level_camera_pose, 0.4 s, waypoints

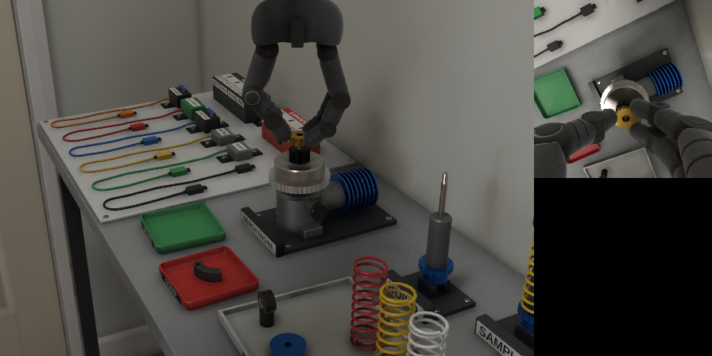R 35 381 908, 1 100 0, 100 -1 -2, 14, tips 0 -18 176, 15 17 178, -15 19 177. Camera 529, 0 45 90, 100 1 0
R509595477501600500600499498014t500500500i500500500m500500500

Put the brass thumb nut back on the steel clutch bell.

R509595478501600500563500423000t500509496i500492497m500492498
